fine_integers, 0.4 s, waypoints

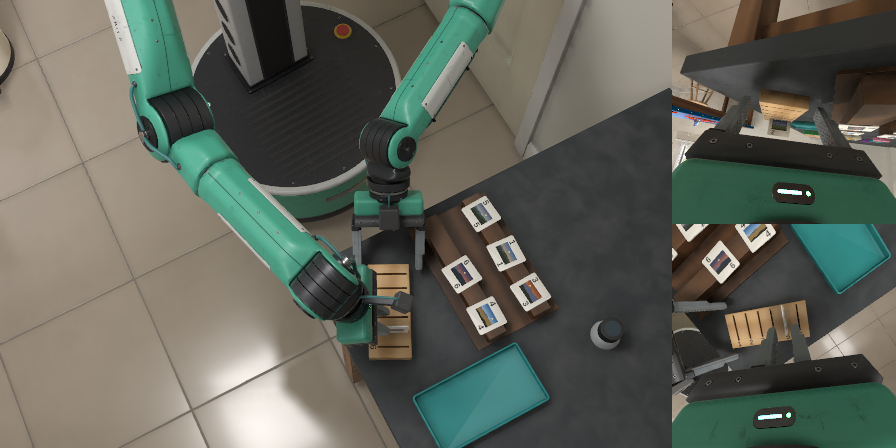R 774 -223 93, 19 32 -93, 85 -53 -1, 20. L 680 -149 29, 61 -37 -70, 53 85 0, 90. Camera 1039 -405 1350, -33 15 -93, 52 85 -4
77364,-22326,9322,-25395,-14152,-4946,1991,68021,-14868,2938,6448,22762,-2718,9000

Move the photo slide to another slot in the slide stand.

77312,-22289,8299,-25340,-14223,-4937,1991,68988,-15479,1861,6398,22775,-2699,5000
